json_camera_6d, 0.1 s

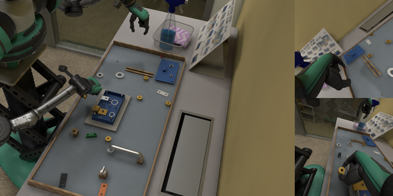R -273 -22 1384, -35 49 80, 58 -56 59, 9, tips 15 28 124, 15 60 125, 7 44 63, -9 41 57, -21 41 52. L -40 -330 1540, -9 69 72, -96 -26 13, 28, tips 15 -17 124, 15 -76 125, 6 -43 74, -9 -40 66, -21 -39 59. Base. Camera 1838, 8 -69 -72
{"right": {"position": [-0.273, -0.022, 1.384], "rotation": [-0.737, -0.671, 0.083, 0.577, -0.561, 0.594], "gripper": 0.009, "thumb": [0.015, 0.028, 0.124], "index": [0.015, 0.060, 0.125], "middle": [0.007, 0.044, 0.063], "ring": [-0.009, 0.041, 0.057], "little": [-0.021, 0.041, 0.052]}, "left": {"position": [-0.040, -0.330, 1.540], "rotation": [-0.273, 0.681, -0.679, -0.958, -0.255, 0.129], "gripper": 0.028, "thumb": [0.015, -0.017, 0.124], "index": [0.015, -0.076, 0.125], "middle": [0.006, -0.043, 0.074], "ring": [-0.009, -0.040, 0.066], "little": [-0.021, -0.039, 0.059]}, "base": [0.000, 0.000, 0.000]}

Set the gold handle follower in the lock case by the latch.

{"right": {"position": [-0.255, -0.024, 1.381], "rotation": [-0.546, -0.805, 0.232, 0.788, -0.400, 0.467], "gripper": 0.000, "thumb": [0.017, 0.046, 0.119], "index": [0.018, 0.043, 0.119], "middle": [0.007, 0.045, 0.063], "ring": [-0.010, 0.041, 0.057], "little": [-0.021, 0.041, 0.051]}, "left": {"position": [-0.040, -0.330, 1.540], "rotation": [-0.273, 0.682, -0.679, -0.958, -0.255, 0.129], "gripper": 0.028, "thumb": [0.016, -0.017, 0.124], "index": [0.015, -0.076, 0.125], "middle": [0.006, -0.043, 0.075], "ring": [-0.009, -0.040, 0.066], "little": [-0.021, -0.039, 0.060]}, "base": [0.000, 0.000, 0.000]}
